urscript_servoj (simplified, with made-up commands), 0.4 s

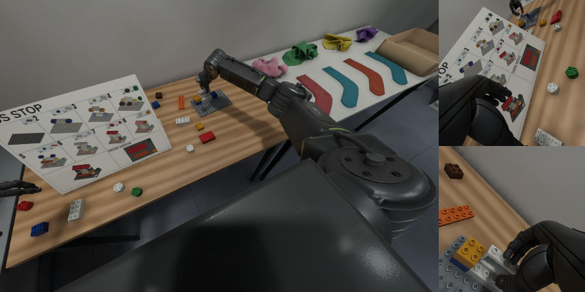R joints 63 34 -60 66 48 -58 27, 687 -236 79, 1 0 -100, 100 5 1, 22, tips 13 21 105, 19 55 104, 5 56 104, -8 33 56, -18 32 50. L joints 127 110 -118 126 99 -68 -23, 358 373 191, 0 -1 -100, -76 64 0, 81, tips 13 10 103, 18 -89 104, 3 -90 105, -11 -90 102, -24 -88 86. Torso joints 666. Base. Camera 110 -28 560, 45 -23 -86, -45 -90 0
right: servoj([1.0913, 0.5860, -1.0489, 1.1509, 0.8365, -1.0167, 0.4690])
right: rq_move(186)
right: set_thumb([0.013, 0.021, 0.105])
right: set_index([0.019, 0.055, 0.104])
right: set_middle([0.005, 0.056, 0.104])
right: set_ring([-0.008, 0.033, 0.056])
right: set_little([-0.018, 0.032, 0.050])
left: servoj([2.2103, 1.9221, -2.0532, 2.2021, 1.7217, -1.1919, -0.3979])
left: rq_move(0)
left: set_thumb([0.013, 0.010, 0.103])
left: set_index([0.018, -0.089, 0.104])
left: set_middle([0.003, -0.090, 0.105])
left: set_ring([-0.011, -0.090, 0.102])
left: set_little([-0.024, -0.088, 0.086])
set_torso([0.666])
set_base([0.000, 0.000, 0.0000])

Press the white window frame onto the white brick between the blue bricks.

right: servoj([1.0917, 0.5769, -1.0515, 1.1315, 0.8411, -1.0155, 0.4595])
right: rq_move(169)
right: set_thumb([0.013, 0.021, 0.104])
right: set_index([0.020, 0.062, 0.107])
right: set_middle([0.005, 0.060, 0.106])
left: servoj([2.2106, 1.9150, -2.0555, 2.1983, 1.7224, -1.1898, -0.3953])
set_base([0.000, 0.000, -0.0002])
